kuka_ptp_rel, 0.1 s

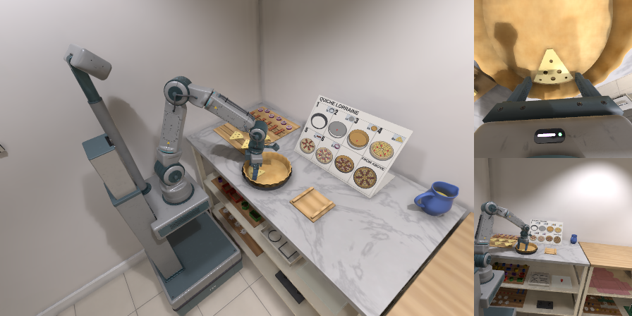R joints -2 18 -45 114 13 63 -18, 374 -230 32, -13 9 -99, -52 -85 -1, 89. Torso joints 376. Base. Camera -109 -882 820, 40 64 -65, 80 -60 -10

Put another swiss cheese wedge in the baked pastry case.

PTP_REL {A1 -0.48, A2 -1.11, A3 -0.36, A4 -0.78, A5 -0.92, A6 1.53, A7 0.79}
